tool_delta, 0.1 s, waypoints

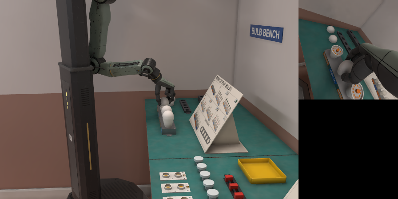R 80 502 1700, 1 100 0, 79 -1 61, 46, tips 20 23 148, 31 88 150, 7 87 149, -13 51 67. Base. Camera 593, 0 28 96, 100 2 0

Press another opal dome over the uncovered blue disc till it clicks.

R501499510501500500486t502532492i498485497m500486497r500500500 B500500500
